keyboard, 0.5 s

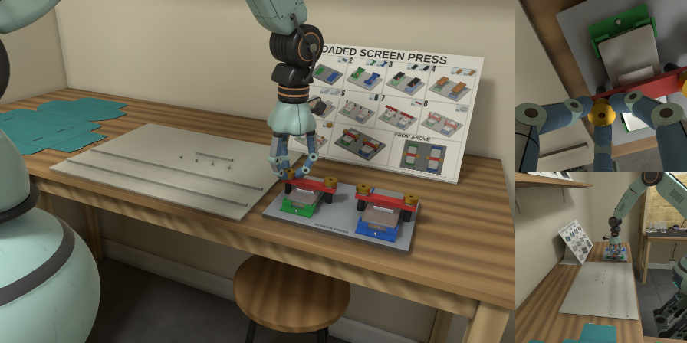R 73 360 775, 1 100 0, 26 0 -96, 19, tips 0 -17 145, 17 7 146, -14 10 145. Base. Camera 424, 1 42 91, 100 -3 0

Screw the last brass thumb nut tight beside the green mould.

> d1 e10 z4
